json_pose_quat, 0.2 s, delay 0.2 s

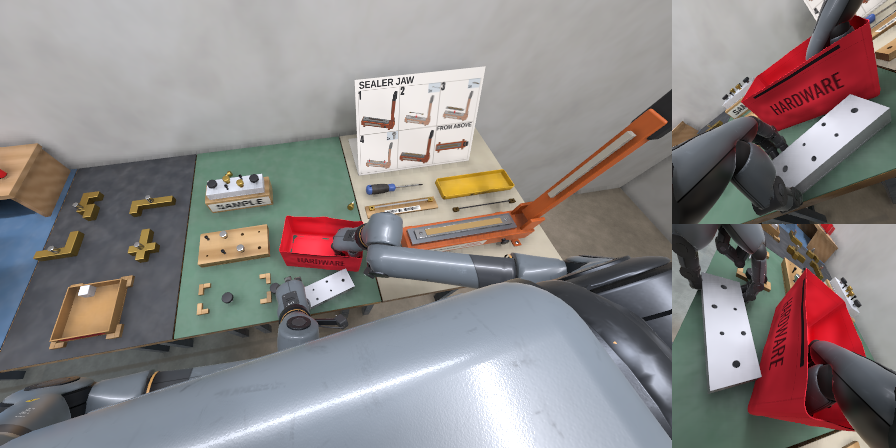R 379 -138 19, -4 -17 -98, 64 75 -16, 0, tips 17 37 124, 24 58 125, 6 44 75, -13 40 67. L 294 28 27, 7 1 -100, -99 -9 -7, 50, tips 16 -12 124, 26 -79 124, 6 -78 124, -13 -42 57. Base. Camera 111 -18 716, 48 -14 -87, -28 -96 0
{"right": {"position": [0.379, -0.138, 0.019], "rotation": [0.009, 0.344, 0.935, -0.087], "gripper": 0.000, "thumb": [0.017, 0.037, 0.124], "index": [0.024, 0.058, 0.125], "middle": [0.006, 0.044, 0.075], "ring": [-0.013, 0.040, 0.067]}, "left": {"position": [0.294, 0.028, 0.027], "rotation": [0.028, -0.737, 0.675, -0.022], "gripper": 0.050, "thumb": [0.016, -0.012, 0.124], "index": [0.026, -0.079, 0.124], "middle": [0.006, -0.078, 0.124], "ring": [-0.013, -0.042, 0.057]}, "base": [0.000, 0.000, 0.000]}

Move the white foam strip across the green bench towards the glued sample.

{"right": {"position": [0.379, -0.139, 0.013], "rotation": [0.007, 0.345, 0.934, -0.093], "gripper": 0.004, "index": [0.025, 0.070, 0.128]}, "left": {"position": [0.293, 0.028, 0.034], "rotation": [0.027, -0.722, 0.691, -0.023], "gripper": 0.035, "thumb": [0.019, -0.043, 0.117], "index": [0.025, -0.063, 0.122], "middle": [0.006, -0.061, 0.120], "ring": [-0.013, -0.041, 0.058]}}
